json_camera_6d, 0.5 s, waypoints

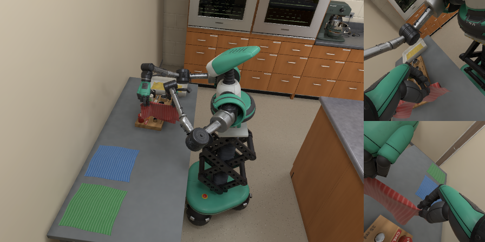R -212 -103 1648, -6 78 62, -10 62 -78, 0, tips 14 38 125, 25 48 125, 6 51 126, -10 43 56, -22 42 51. L -48 -98 1635, -6 78 62, -9 61 -78, 0, tips 16 -41 123, 23 -56 125, 7 -55 124, -10 -43 56, -22 -42 51. Base. Camera 1190, 7 -78 -62
{"right": {"position": [-0.212, -0.103, 1.648], "rotation": [0.993, 0.110, -0.037, -0.098, 0.617, -0.781], "gripper": 0.000, "thumb": [0.014, 0.038, 0.125], "index": [0.025, 0.048, 0.125], "middle": [0.006, 0.051, 0.126], "ring": [-0.010, 0.043, 0.056], "little": [-0.022, 0.042, 0.051]}, "left": {"position": [-0.048, -0.098, 1.635], "rotation": [0.994, 0.106, -0.030, -0.089, 0.614, -0.784], "gripper": 0.000, "thumb": [0.016, -0.041, 0.123], "index": [0.023, -0.056, 0.125], "middle": [0.007, -0.055, 0.124], "ring": [-0.010, -0.043, 0.056], "little": [-0.022, -0.042, 0.051]}, "base": [0.000, 0.000, 0.000]}

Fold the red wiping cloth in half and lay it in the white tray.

{"right": {"position": [-0.213, -0.102, 1.647], "rotation": [0.993, 0.110, -0.037, -0.098, 0.618, -0.780], "gripper": 0.001, "thumb": [0.016, 0.053, 0.120], "index": [0.022, 0.041, 0.123], "middle": [0.006, 0.044, 0.122], "ring": [-0.010, 0.043, 0.056], "little": [-0.022, 0.042, 0.051]}, "left": {"position": [-0.048, -0.097, 1.635], "rotation": [0.994, 0.106, -0.030, -0.090, 0.615, -0.783], "gripper": 0.000, "thumb": [0.016, -0.048, 0.121], "index": [0.023, -0.051, 0.123], "middle": [0.006, -0.051, 0.122], "ring": [-0.010, -0.042, 0.056], "little": [-0.022, -0.042, 0.051]}, "base": [0.012, -0.131, 0.001]}
